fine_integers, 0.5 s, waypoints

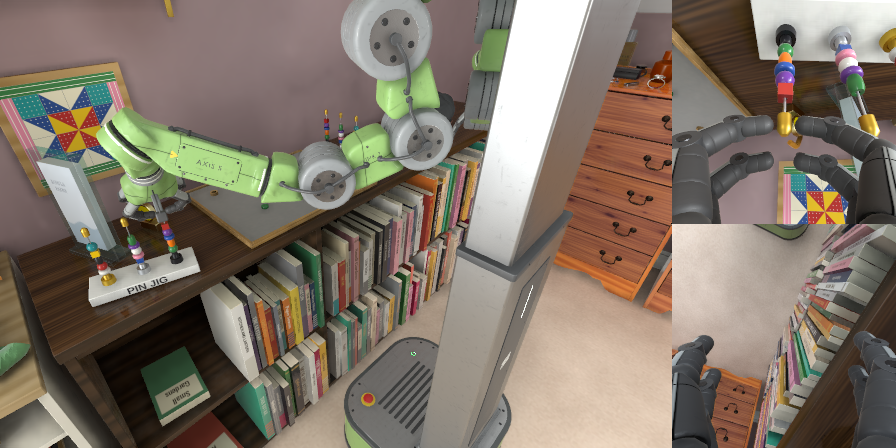R 252 -524 86, 0 -1 -100, 91 41 0, 126, tips 18 -74 147, 18 74 147, -18 74 147, -18 -74 147. L 453 478 158, 59 -16 -79, 26 97 0, 17, tips 19 16 131, 18 -17 131, -18 -17 131, -18 17 130. Base. Camera -303 665 549, 61 -57 -55, -69 -72 -3
25230,-52447,8585,16994,26394,-84,12610,1842,-7384,14667,1842,7366,14673,-1842,7366,14673,-1842,-7367,14672,45326,47841,15846,3228,24616,-1116,1723,1873,1638,13065,1842,-1686,13070,-1842,-1654,13061,-1842,1686,13034,0,0,0

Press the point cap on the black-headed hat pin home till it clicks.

25238,-52451,8567,16995,26395,-69,12610,1842,-7381,14668,1842,7362,14674,-1842,7362,14674,-1842,-7362,14674,45328,47836,15851,3232,24616,-1095,863,1875,1436,13079,1842,-1167,13034,-1842,-864,13066,-1842,934,13039,0,-3,-1
